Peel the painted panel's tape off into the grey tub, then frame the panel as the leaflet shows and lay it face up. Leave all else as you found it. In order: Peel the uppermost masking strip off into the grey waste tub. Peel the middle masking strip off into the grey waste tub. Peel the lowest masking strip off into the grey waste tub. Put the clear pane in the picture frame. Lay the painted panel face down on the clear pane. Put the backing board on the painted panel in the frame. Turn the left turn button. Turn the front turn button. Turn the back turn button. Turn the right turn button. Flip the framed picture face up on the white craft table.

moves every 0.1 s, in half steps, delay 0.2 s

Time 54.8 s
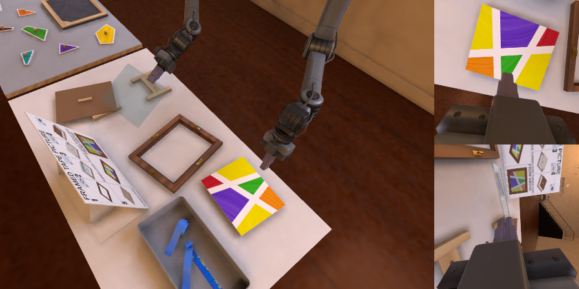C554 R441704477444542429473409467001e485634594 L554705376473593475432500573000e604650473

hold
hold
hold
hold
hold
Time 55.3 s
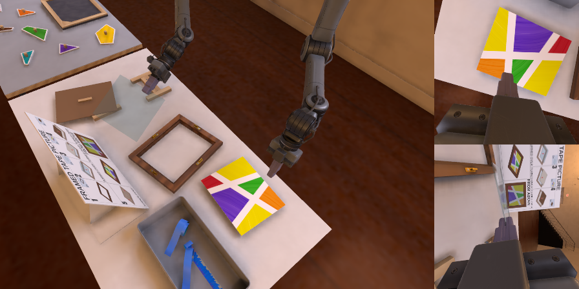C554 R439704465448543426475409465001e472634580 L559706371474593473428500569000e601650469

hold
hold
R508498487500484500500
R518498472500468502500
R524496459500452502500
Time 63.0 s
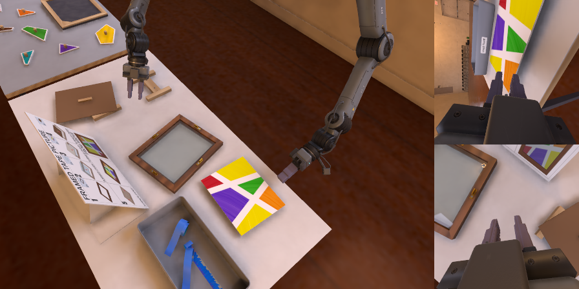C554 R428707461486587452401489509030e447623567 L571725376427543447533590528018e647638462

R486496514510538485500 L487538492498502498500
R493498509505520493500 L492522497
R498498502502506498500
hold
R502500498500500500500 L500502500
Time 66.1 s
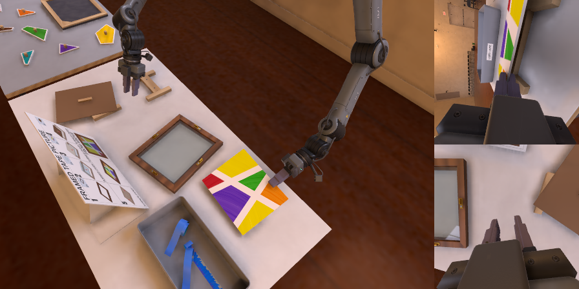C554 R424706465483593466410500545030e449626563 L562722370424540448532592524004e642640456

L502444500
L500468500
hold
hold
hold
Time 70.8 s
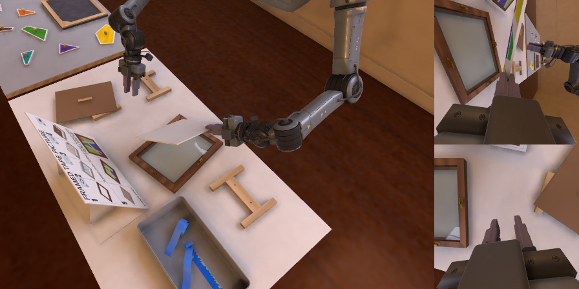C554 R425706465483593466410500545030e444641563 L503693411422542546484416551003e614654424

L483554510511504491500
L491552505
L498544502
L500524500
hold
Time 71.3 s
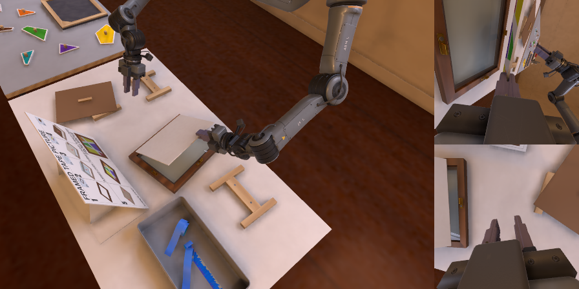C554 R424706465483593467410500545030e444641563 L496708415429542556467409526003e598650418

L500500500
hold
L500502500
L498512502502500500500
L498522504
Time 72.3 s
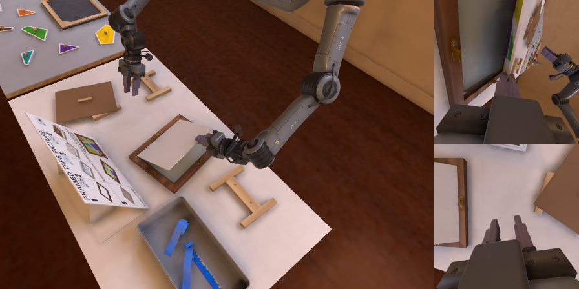C554 R424706465483593467410500545030e444641563 L495716416429542557467409526003e592649418

hold
hold
L500502500498500498500
L502512498495500493500
L504524497490500487500
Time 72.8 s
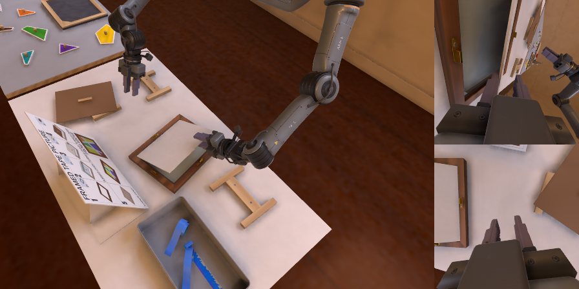C554 R424706465483593466410500545030e444641563 L495717416429542557467409526030e592649418

L504530497486500482500
L507532495484500480500
L507532495484500480500
L507530495484500482500
L507528495484500482500
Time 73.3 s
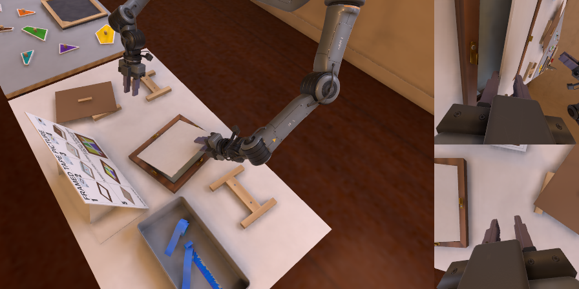C554 R424706465483593466410500545030e444641563 L496724415436558551454419536030e593649419

L509526495486500482500
L511516491491500489500
L514506488
L516500486
L514498488
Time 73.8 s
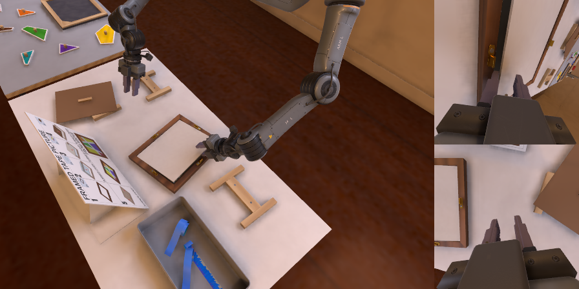C554 R424706465483593466410500545030e444641563 L498730414445572543444430544030e593649419

L509500493
hold
hold
hold
hold
R475502507500508498500 L507476495
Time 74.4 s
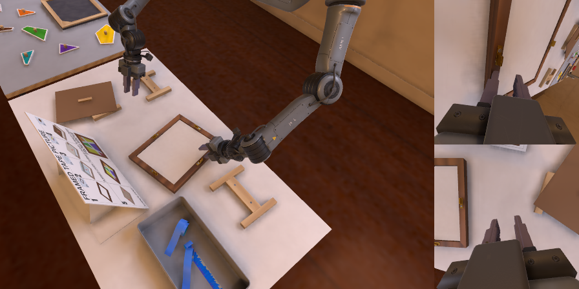C554 R424706465483593466410500545030e444641563 L501730411445572544444430544030e594649418

R448504513500518498503 L516448488
R425506518502526498500 L534432472492500497500
R410508523502532498505 L554428461485500492500
R402508526502536498500 L576448445473498488500
R398508527502538498500 L593472435464498485500
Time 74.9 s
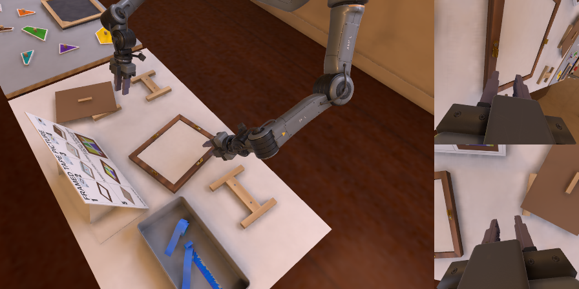C554 R412707468480593470418501558035e443640563 L507719407447574540442433547030e602648416

R395510529502538498500 L602482431460498483500
R395510529502538498503 L600482428458496480500
R395510529502538498500 L600482428458496482500
R398512527504536499500 L600484430460498483500
R410518527504532499500 L600482430460498483500e573454495
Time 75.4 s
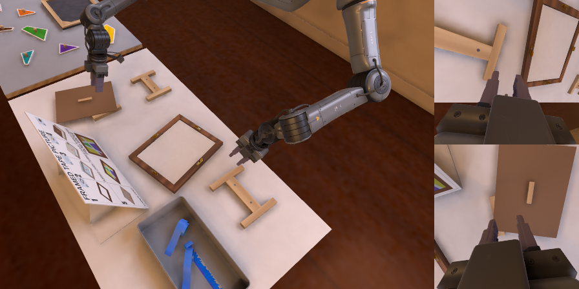C554 R386709475474594479441501581038e439638556 L530711391458590512433460563030e626641412

R422522522502528498500 L593480433462498483500
R452532514502518500500 L575484447470498486500
R481540506 L551490464479498491500
R498528502 L526496483489498494500
R500510500 L509500495
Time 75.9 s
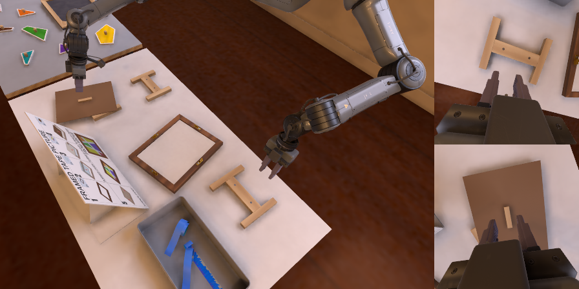C554 R363716481472595489466500594038e436635543 L556706372473593477428496570030e645630412

hold
hold
R502524498
R502548498500502500500
R502554498
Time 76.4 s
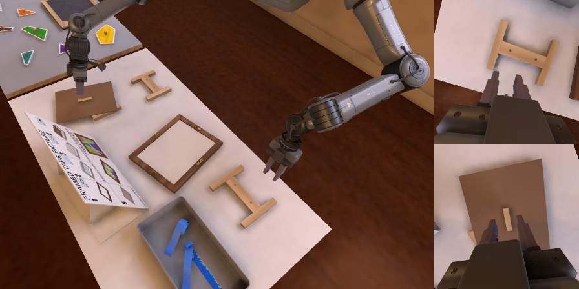C554 R363719481471595489466500594038e436635542 L559706371474593474428500569030e647628412

R500548498
R500538500
R500528500
R500514500
hold
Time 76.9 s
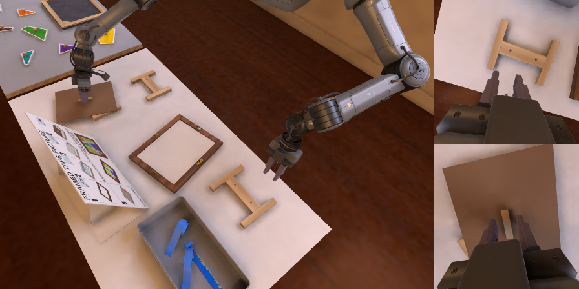C554 R363731481471595490466500594038e438637535 L559706371474593474428500569030e647628412

hold
R500500502500500500462
hold
hold
hold
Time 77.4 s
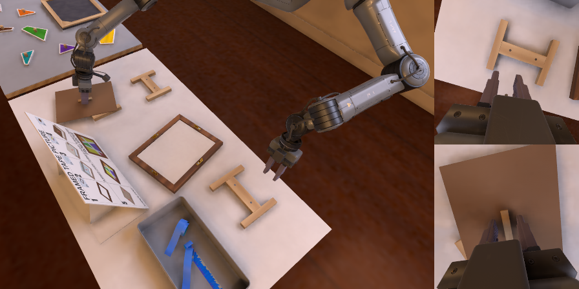C554 R363733481471595490466500594038e439638534 L559706371474593474428500569030e647628412

hold
hold
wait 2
R500470500
R504442499
R532430490498496500500
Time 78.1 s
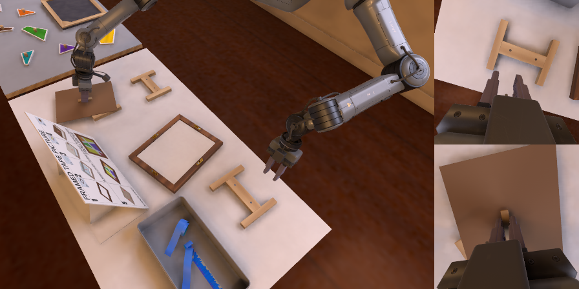C554 R364733481471595490466500594013e439638534 L559706371474593474428500569030e647628412

R567434480498490500500e504506563
R600462475500488500500
R617488467500486500500
R624500460500484498500
R623502457500484498500
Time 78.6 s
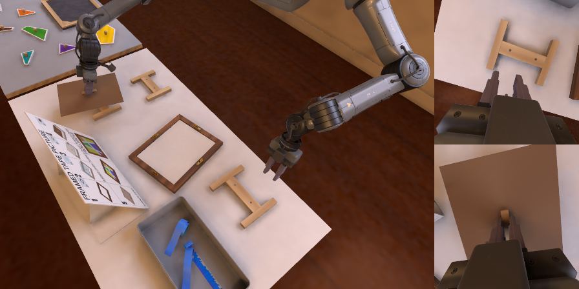C554 R377718478471595488461500592013e440639549 L558706371474593474428500569030e647628412

R619502451500484500500
R616502443500484500500
R611502434500484498500
R608502429498484498500e526524459
R603502423498484500500
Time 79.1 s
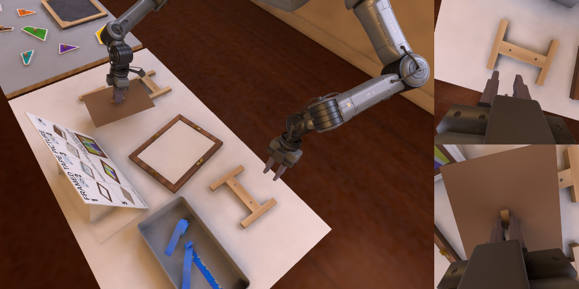C554 R410718465473595484448500585013e448648551 L559706371474593474428500569030e647628412

R599504420500484500500
R599504418500484500500
R598502416500484500500
R597504418500484500500
R597504418498484500500e527502431
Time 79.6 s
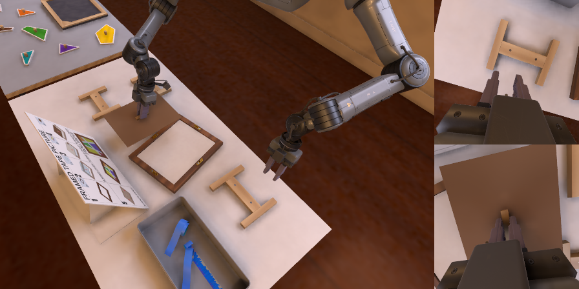C554 R436719447476595480437500577013e456654537 L559706371474593474428500569030e647628412

R597502418498484500500e525498429
R593504421500484500500e530494427
R575514437500488500500
R554524455498492500500
R527536479
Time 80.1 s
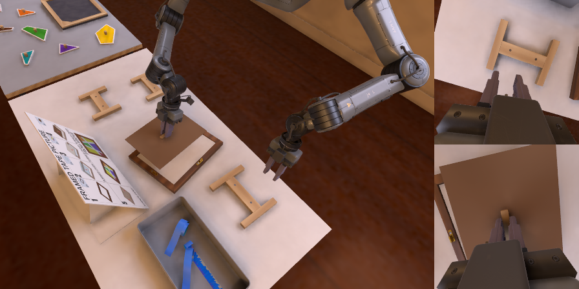C554 R465721422480595477424500566013e465655517 L559706371474593474428500569030e647628412

R507538495500498498500
R498524502
hold
R498500500
hold
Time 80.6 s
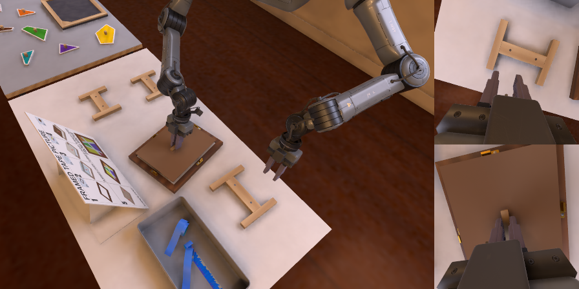C554 R473729416481595476422501562013e467654511 L559706371474593474428500569030e647628412

R500500500
R502510502
R502520502498498502500
R500520502
R500514502
R500512500
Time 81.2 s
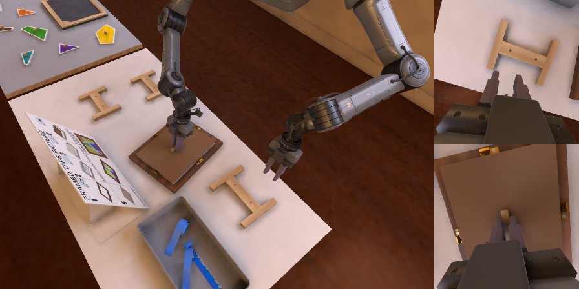C554 R473731416481595475421501562013e467654511 L559706371474593474428500569030e647628412

R500512500500500498519
hold
hold
hold
hold
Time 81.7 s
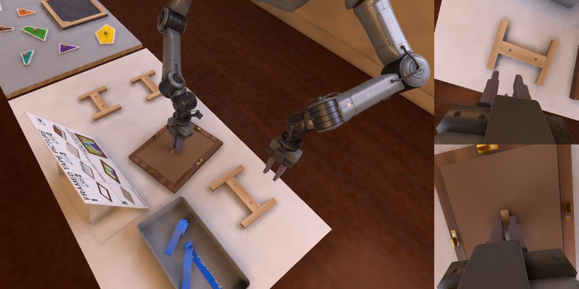C554 R473733416481595474421501562013e467654511 L558706371474593474428500569030e647628412

hold
hold
hold
R498490504 L479502521500512500500
R498476504 L458508547500526498500
R496468503 L434512572501540496500
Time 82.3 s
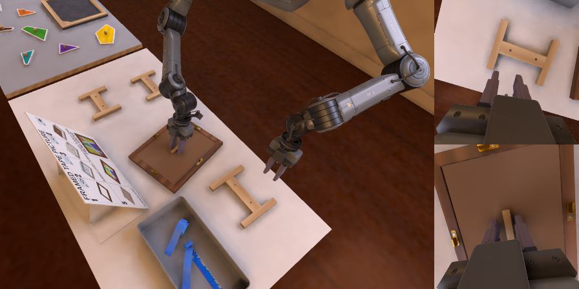C554 R473734416482595474421501562032e467654511 L559706371474593474428500569030e647628412

R491468505 L422514587501548496497
R480466512 L415514594501552496500
R469466518502500500496e486498514 L415516596501552496500
R463468523e486498514 L413516596501552496500
R459472523502500498494e488500517 L415516596501552496500
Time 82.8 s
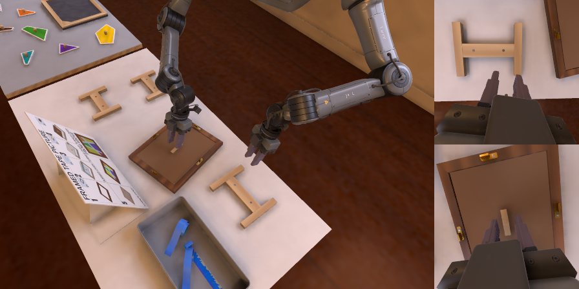C554 R471726417482595474421502562032e466654514 L541709390469594485459501591030e636636412

R452484530504500499500e488500519 L417516596501554496500
R449492532504500499500e484496518 L417516596501554496497
R452500530504500499500 L417514596501552494500
R454504526504500499496 L417514596501552494500
R460510525 L417516596501552496500
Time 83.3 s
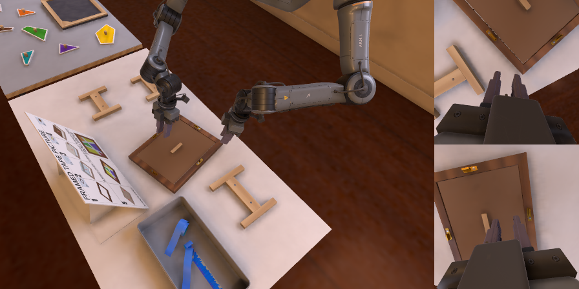C554 R460720424482596477421500562026e462654519 L520713414469595499504502600024e613644412

R467516522 L421518593501552496500
R480520514502502498500 L431526582501546496500
R489522507 L443536567501536496497
R498524500500500500500 L469546536500520498497
R500526502 L491548511500506500497
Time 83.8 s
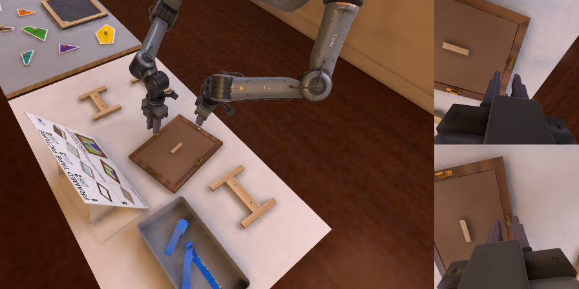C554 R449723431483597480422500562022e458653523 L495719442477596514555500584024e584647418

R502516500 L504532501
R502506498
hold
hold
hold
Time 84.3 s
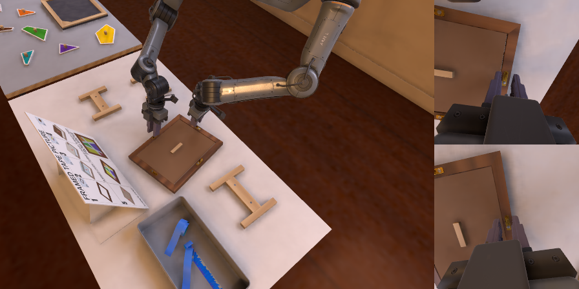C554 R448728431483597480422499562022e458653523 L491728447480597516562499578021e577648423

hold
hold
R498510500 L500512500
R498520500 L500524498
R500524500 L500526500
R500522498 L500522498
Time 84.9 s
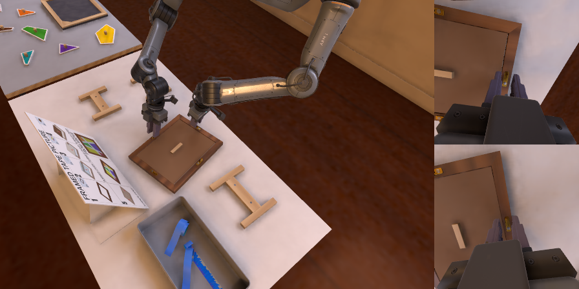C554 R448729431483597480422500562022e458653523 L491730447480597516562500579021e578648423

R498512498498500498500 L498514498
R500504500
R500500502500500500500
R500500500500500500478 L502498500500502500479
hold
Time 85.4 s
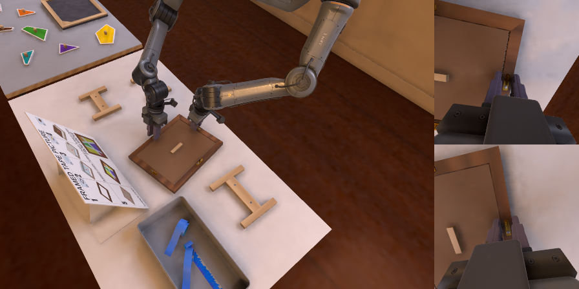C554 R448733431484597479422501562022e458653523 L491733447480597516562500579021e577649424

R500500500
hold
hold
hold
hold
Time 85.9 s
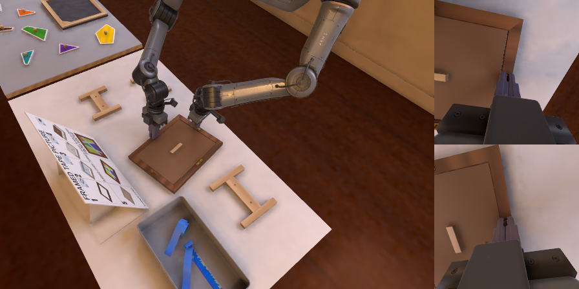C554 R448733431484597479422501562005e458653523 L491733447480597517562500578003e577649424

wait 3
L498500502
hold
hold
R500504500 L500504502
R500508500500496500500 L500510500500494500500
R504510497500470500500 L496510498500470500500
R509510495500444500500 L497510494500444500500
R512510498500432500500 L497510492500432500500
R512510500500428500500 L497510492500428500500e523524521
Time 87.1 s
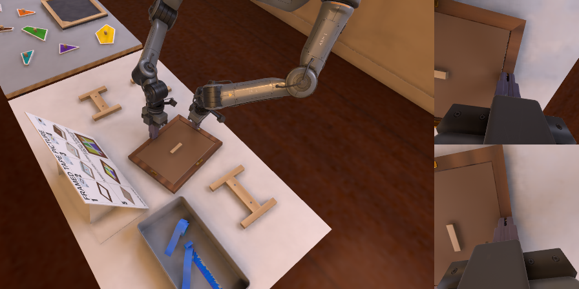C554 R448733431485597479419501559003e457652523 L491733447479597516559500581003e578650425

R514510502500428500500 L499510490500428500500
R514510502500430500500 L501510490500428500500
R514510504500428502500 L503510490500428500500
R513510506500428502500 L503510490500428500500
R513510508500428500500 L505510491502428500500
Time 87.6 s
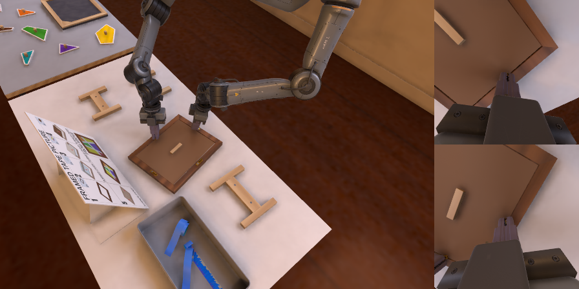C554 R451733430501596474400501500003e450646521 L490733444474597500500500600003e584656431

R513510508500428500500 L507510491502428500500
R511510509502428500500 L507510491500428500500
R511508509502434502500 L509510491500432500500
R507504507502458502500 L507506495500458500500
R503500504502482502517e496488487 L504502497500484500517
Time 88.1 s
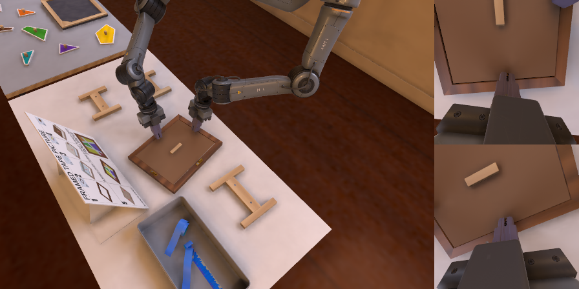C554 R453733430517596479421500438003e447640513 L491733442479597484439500579003e587662441

L502500498
L502500498
hold
hold
R500500500500500500500
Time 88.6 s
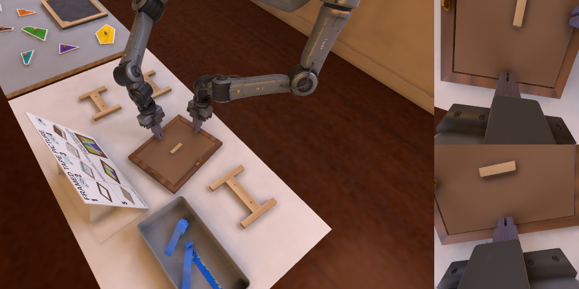C554 R454733431521596483439500421003e446637510 L492733441484597479421500562003e587663444

hold
hold
R500472500 L500472500
R500444500 L500444500
R498436500 L498438502
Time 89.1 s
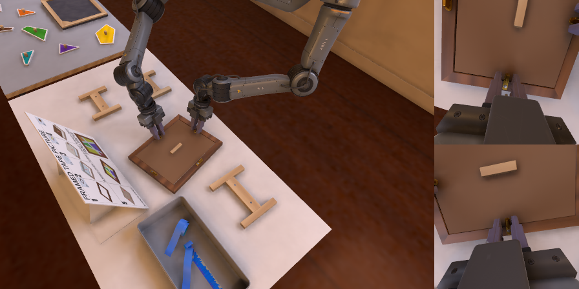C554 R454733432521596484439500421020e446637510 L492733441484597479421500561020e587663444

R498446502 L500446500
R502466500 L502468498
hold
hold
hold
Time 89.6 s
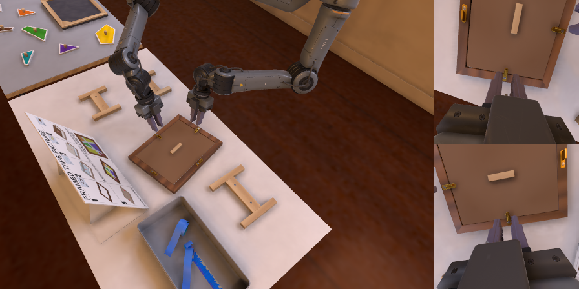C554 R454719432520597484439499421020e442634514 L492720441484597479421500561020e588665450

L500500500e497496496
R500492500e500488498 L500492500e496488498
R500476498e500474498 L500476500e498474500
R498460498e500462500 L500460502e498464502
R498450500e498458502 L498450500e499460506
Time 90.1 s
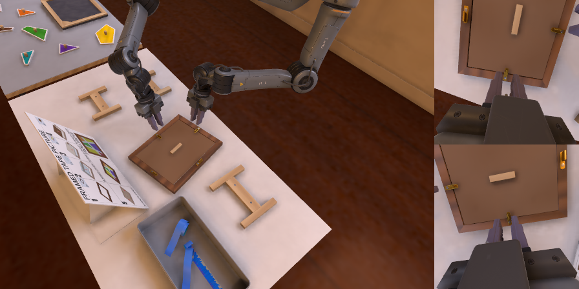C554 R455719432521597484439500421020e442633514 L492719441484597479421500561020e588664449

R500450500e498456502 L500450500e499460508
R502458502e500458500 L502458500e500460502
R500462502e500460498 L500462500e500460498
R500462500e500460498 L500462498e500460500
R500466500e502462498 L500466500e501460496
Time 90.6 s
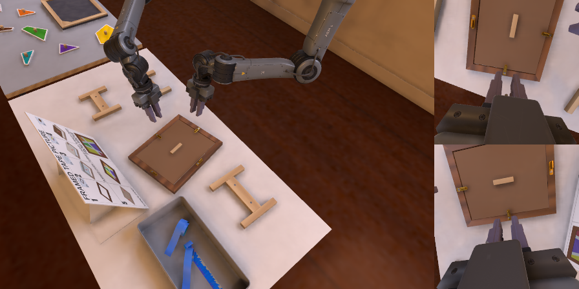C554 R455706432521596484439500421020e441621514 L492706441484597479421500561020e587654451

R500480500e504470497 L500480500e499462492
hold
hold
hold
hold
